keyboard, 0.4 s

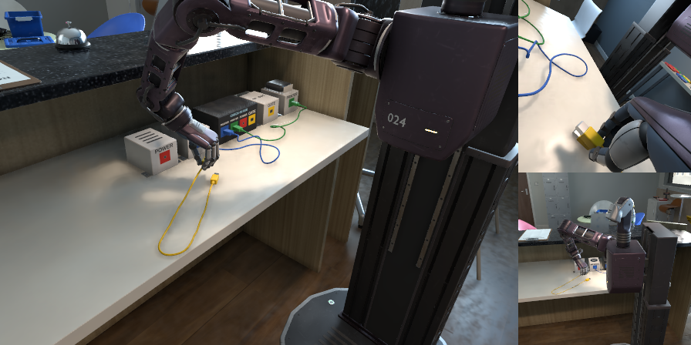R -111 446 801, 0 100 8, 100 1 -4, 8, tips 13 26 105, 17 50 105, 4 44 106, -11 41 103, -24 42 92. Base. Camera 1257, 2 51 86, 100 -4 0

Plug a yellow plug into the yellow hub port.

> d88 r18 w45 k2 e1 x8
